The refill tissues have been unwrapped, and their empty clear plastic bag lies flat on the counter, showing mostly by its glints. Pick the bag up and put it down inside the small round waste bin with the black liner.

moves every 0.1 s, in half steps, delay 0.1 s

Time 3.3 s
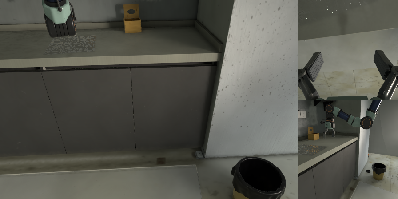C533 R386576524496599510600504496096e415544451

hold
R497504510503498499500
R492512528507496499500
R485520551515494501500
R481530571522492500500
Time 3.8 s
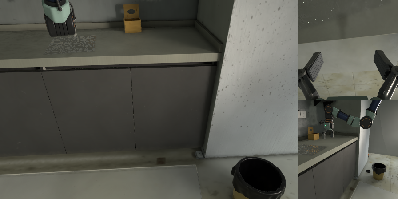C533 R385579530496599516600505499096e414543453

R478536585526488498500
R474540597530486500500
R473538599531486501500
R473540599532486499500
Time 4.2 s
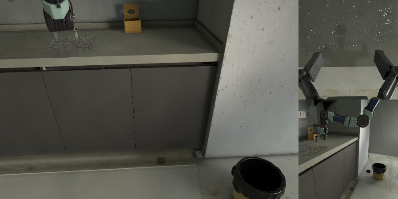C533 R379587550494594533600503509096e411540460

R473538590530488500500
R478538577527490501500
R485536560520494501500
R488536544511496501500
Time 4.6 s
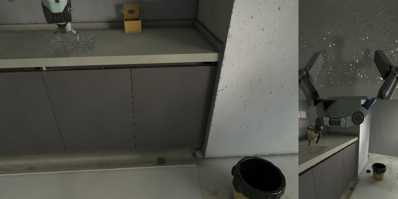C533 R374596567492587548599500516096e408534469

R490532531506498501500
R493528521
R496520512
R499508506
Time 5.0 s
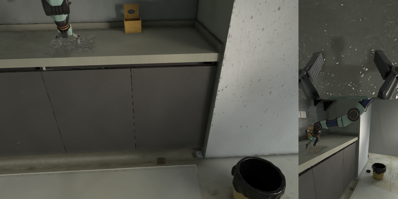C533 R372602572491586550598500517096e405529475

hold
hold
hold
R500502500
R500508500
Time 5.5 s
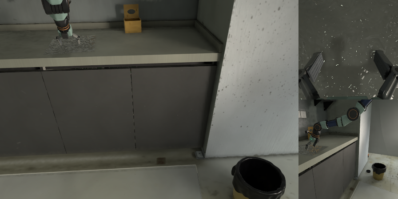C533 R372602572491586551598500517096e405528476

R500510500
R500512500
R500512500
R500512500
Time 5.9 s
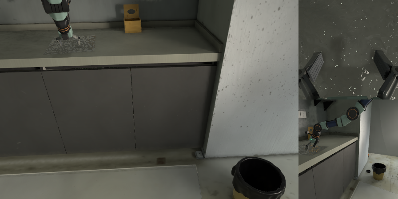C533 R372604572491586551598500517096e405527477

R501512498
R500510500
R501500498
hold
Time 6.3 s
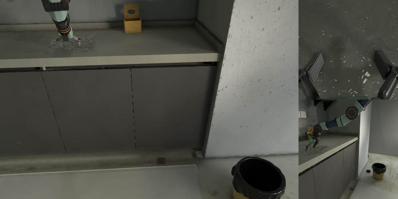C533 R372605573491586551598500517096e404527477

hold
hold
hold
hold
R501498498500500500460
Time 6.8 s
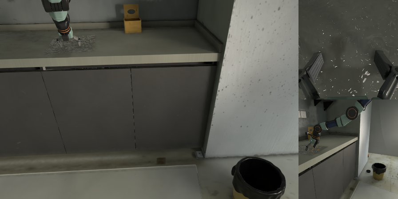C533 R372605572491586551598500517096e404527477

R502496496500500500460
R500494496500500500460
R501492494500500500460
R502496492500500500490
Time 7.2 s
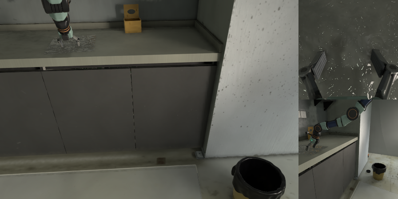C533 R372604572491586551599500517075e405529475

R502500492500500500490
R501502494500500500490
R501500498500500500490
R501502498498500499490
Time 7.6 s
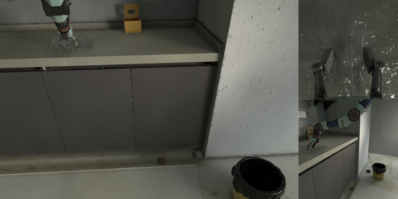C533 R373602571491585551598500517050e406530474

R501504498498500499490
R501504498500500500490
R502506496500500500490
R502506496498500499490
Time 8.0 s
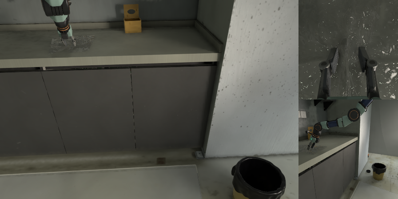C533 R373602571491585551598500517042e406530474

R501506498498500499490
R501506498500500500490
R502506496500500500490
R502506496498500499490
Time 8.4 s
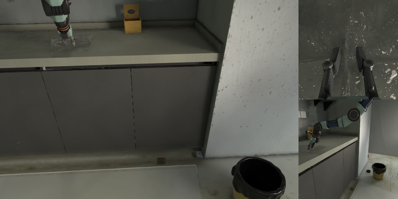C533 R372602571491585551598501517028e406530474

R502508496498500499490
R502508496498500499490
R504508497500500500492
R502506496500500500494
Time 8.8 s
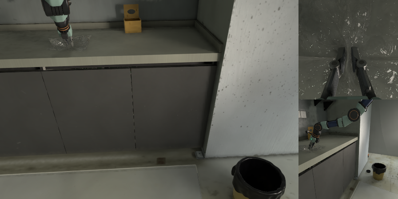C533 R372602571491586551598500517010e406530474

hold
hold
hold
hold
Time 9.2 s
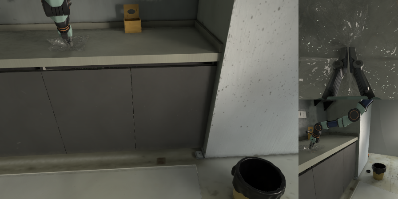C533 R373602571491585551598500517003e406530474

hold
hold
hold
hold
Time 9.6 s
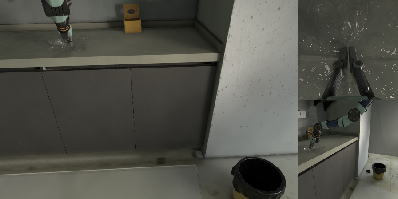C533 R373602571491585551598500517002e406530474

hold
hold
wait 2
R507490490
R515470481498502499500
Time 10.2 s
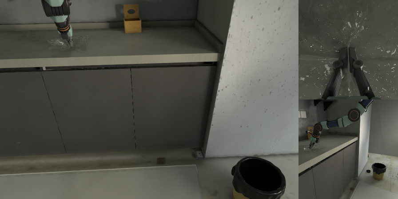C533 R373602571491585551598500517002e406531472

R527446471501504498500
R536430462501504498500
R548426451500506500500
R557426444500508500500
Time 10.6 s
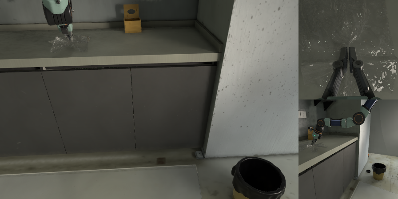C533 R379589564492585552599500515002e412540460

R565434441498510499500
R569438441499512497500
R576442445499514497500
R580446447498516499500
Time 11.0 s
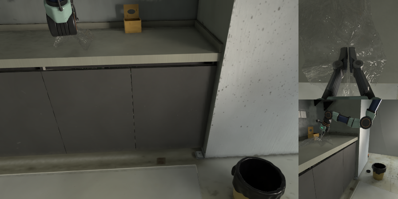C533 R394575551496585552600500507002e419546449

R585450450498518499500
R589456452498520499500
R594464450498522499500
R597472449498524499500
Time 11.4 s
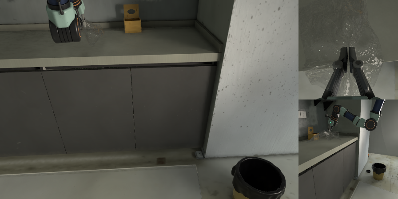C533 R412564540503585552600500494002e424548441

R598480447498526499500
R599486444496528498500
R599494441496528498500
R600498439498530499500
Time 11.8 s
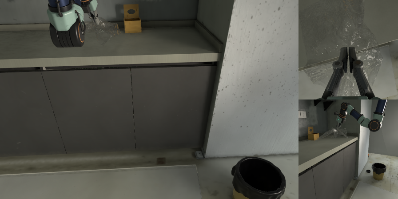C533 R433560528512586550597500476002e427550433

R596500437498532499500
R593502434496532498500
R591508430496532498500
R588514427496534498500
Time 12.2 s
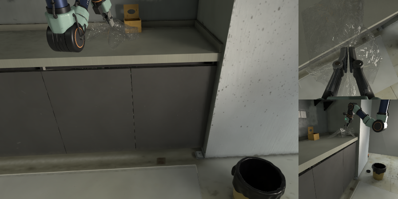C533 R453560515522587545590500455002e428550424

R587518421496536500500
R582520421497536501500
R578526417497536501500
R572528414496538500500
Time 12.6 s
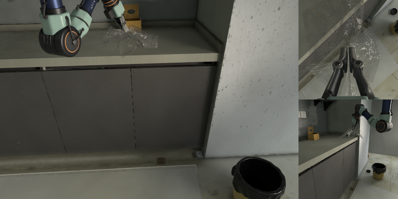C533 R472564498531588537575501434002e424550415

R566530413496538498500
R564534407497538501500
R556534405497538501500
R554536406497540501500
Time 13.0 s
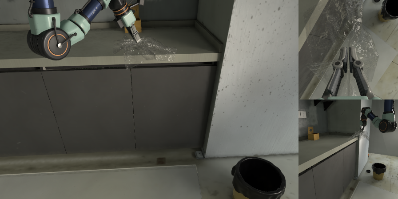C533 R486571479538589526555501417002e417549410

R545538406497538501500
R541540404497538501500
R535538403497538501500
R530540403497538501500
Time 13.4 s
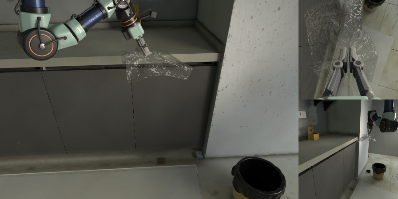C533 R495579459542590514531501405002e409548410

R523540404497538501500
R519542404497540501500
R515538411497536501500
R511534422497532501500
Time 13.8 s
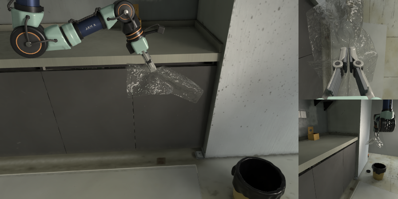C533 R500588439542591502503501400002e404547414

R508526441497524501500
R505518460497516501500
R502508479498508499500
hold
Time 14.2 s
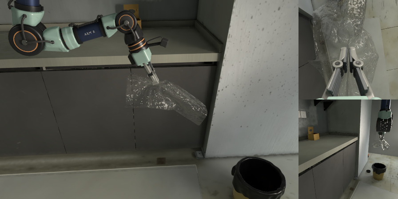C533 R502592428541591495488500401002e403547417

hold
hold
hold
hold
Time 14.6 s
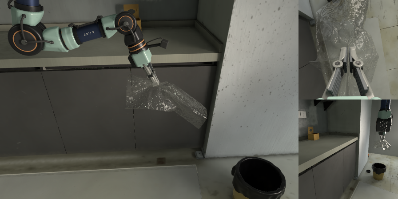C533 R502592427542591494488500401002e403547417

hold
hold
hold
hold
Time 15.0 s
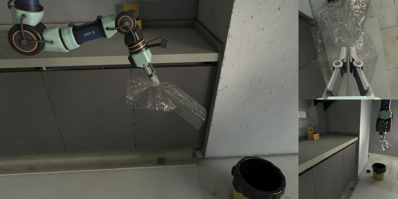C533 R502592427542591494488499401002e403547417

hold
hold
hold
hold
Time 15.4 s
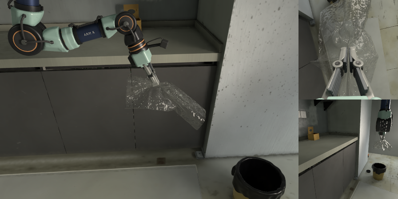C533 R502592427542591494488499401002e403547417

hold
hold
hold
hold
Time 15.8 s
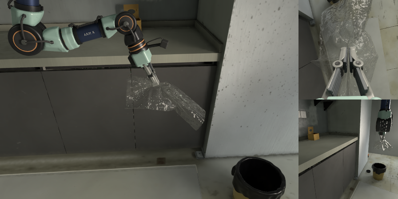C533 R502592427542591494488499401002e403547417

hold
hold
hold
hold
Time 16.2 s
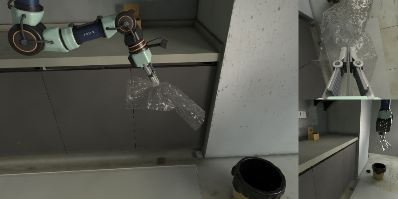C533 R502592427542591494488499401002e403547417

hold
hold
hold
hold
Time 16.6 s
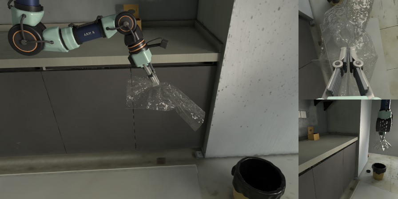C533 R502592427542591494488499401002e403547417

hold
hold
hold
hold
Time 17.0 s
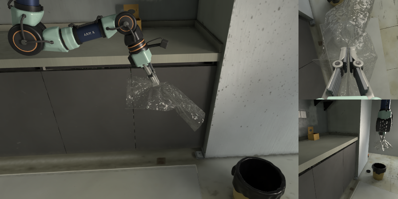C533 R502592427542591494488499401002e403547417

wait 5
B500499500
B500494500
B501485500
B502475500
B503466500
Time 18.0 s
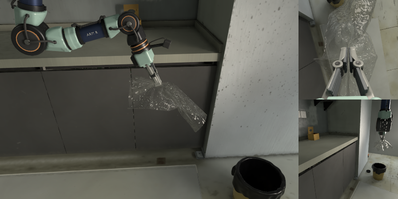C533 R507593428542591494488499401002e408547418

B503459499
B504453499
B504447499
B504441500
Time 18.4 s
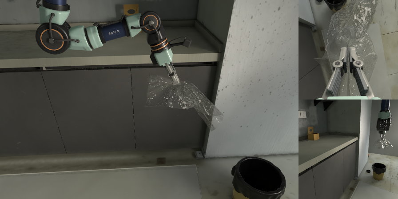C533 R527593431542591494488500401002e428547421

R503500499 B505437500
B505433499
B505431499
B505429499
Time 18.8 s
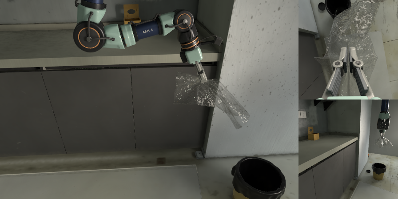C533 R556593434541591494487499401002e457547424

B506430499
B506431499
B505433500
R500500500 B504439500
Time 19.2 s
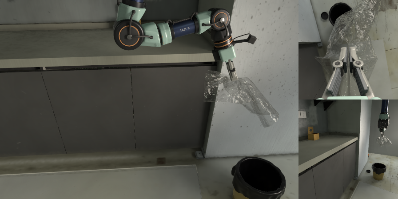C533 R586592438542591494487500401002e487547429

B504442499
B504448499
B504454500
B503461500
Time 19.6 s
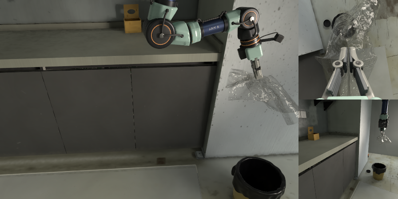C533 R609593441542591494487499401002e509547432

B502470500
B501481500
hold
hold
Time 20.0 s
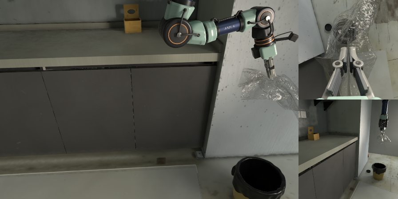C533 R618592442542591494487499401002e519547433

hold
hold
hold
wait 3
R500502500
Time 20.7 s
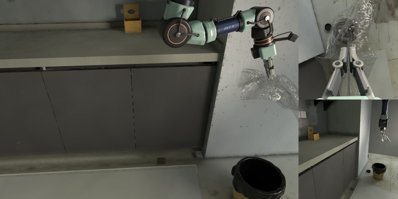C533 R617593442542591494487499401002e518547433

R500508500e500508500
R500516500e500516500
R500522500e500524500
R500528500e500530500
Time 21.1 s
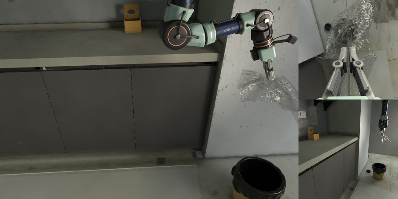C533 R617596442542591494487499401002e518550433

R500536500e500538500
R500542500e500542500
R500548500e500542500
R500552500e498542499
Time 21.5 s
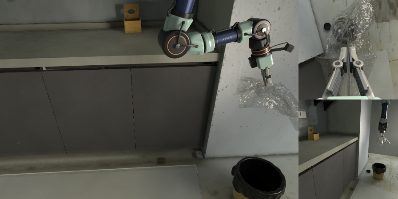C533 R617605442541591494487499401002e518558433

R500550500e498542499
R500544500e500542500
R500540500e500542500
R500540500e500542500
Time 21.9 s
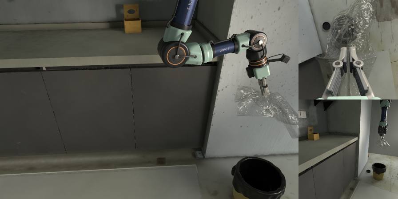C533 R617615442542591494487499401002e518567433

R500540500e500542500
R500542500e500542500
R500540500e500542500
R500542500e500542500
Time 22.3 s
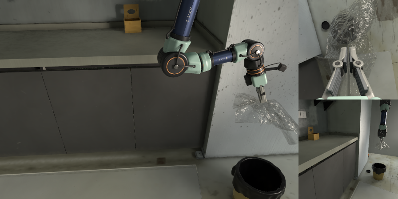C533 R617624442542591494487499401002e518577433

R500540500e500542500
R500542500e500540500
R500542500e500540500
R500540500e500540500
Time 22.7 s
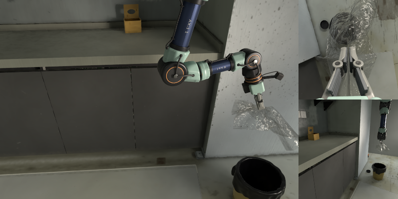C533 R617633442542591494487499401002e518585433

R500540500e500542500
R500538500e500542500
R500542500e500542500
R500542500e500542500
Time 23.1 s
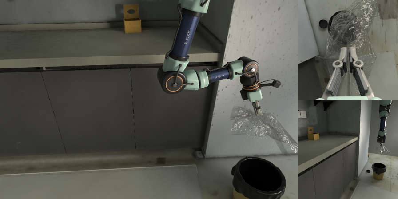C533 R617642442542591494487499401002e518594433

R500540500e500540500
R500538500e500540500
R500542500e500540500
R500540500e500540500
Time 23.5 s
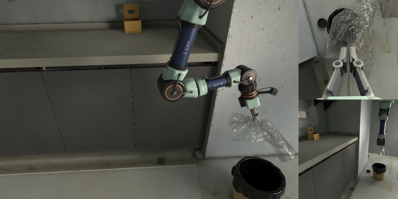C533 R617651442542591494487499401002e518603433

R500540500e500540500
R500538500e500540500
R500538500e500540500
R500540500e500542500
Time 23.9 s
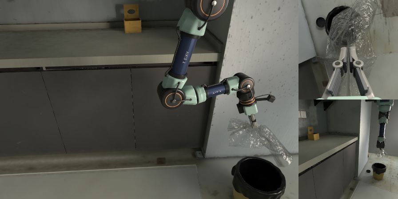C533 R617659442542591494487499401002e518612433

R500542500e500542500
R500544500e500542500
R500542500e500540500
R500540500e500540500
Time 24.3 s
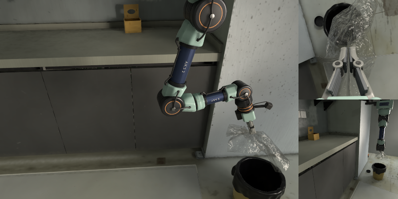C533 R617669442542591494487499401002e518621433

R500538500e500540500
R500540500e500542500
R500538500e500542500
R500536500e500542500
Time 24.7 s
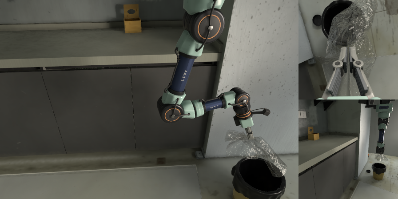C533 R617677442542591494487499401002e518630433

R500530500e500542500
R500524500e500532500
R500516500e500518500
R500508500e500506500
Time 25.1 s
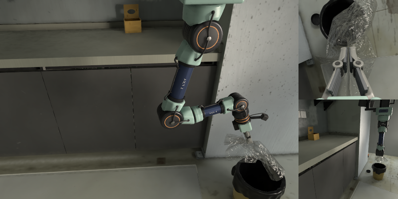C533 R617682442542591494487499401002e518637433

R500504500
hold
hold
R499502502
R500512513501500507500
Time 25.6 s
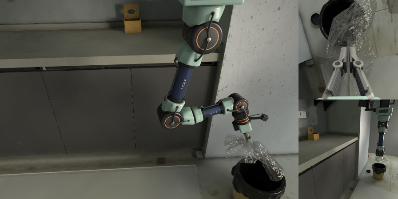C533 R617683442542591494487499401002e518637433

R500522525502500517500
R502534539504500527500
R503544547506500532500
R512558538507500531500
